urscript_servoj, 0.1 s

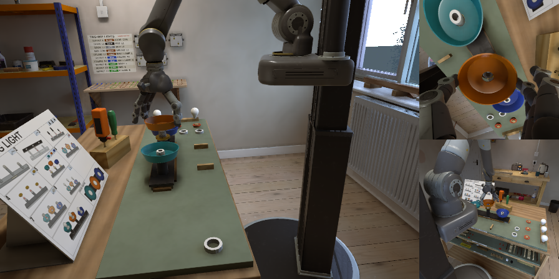R joints -14 36 6 115 -17 34 31, 517 165 189, 0 0 -100, 97 -23 0, 112, tips 0 -73 176, 30 94 176, 0 63 178, -30 95 177. Torso joints 889. Base. Camera 123 1091 476, 21 -91 -35, -98 -21 -3
servoj([-0.2496, 0.6333, 0.1132, 1.9998, -0.2909, 0.6016, 0.5394])
rq_move(67)
set_thumb([0.000, -0.073, 0.176])
set_index([0.030, 0.094, 0.176])
set_middle([0.000, 0.063, 0.178])
set_ring([-0.030, 0.095, 0.177])
set_torso([0.889])
set_base([0.000, 0.000, 0.0000])

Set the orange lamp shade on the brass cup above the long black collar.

servoj([-0.2495, 0.6450, 0.1125, 1.9964, -0.2889, 0.5913, 0.5414])
rq_move(92)
set_thumb([0.000, -0.059, 0.178])
set_middle([0.000, 0.043, 0.178])
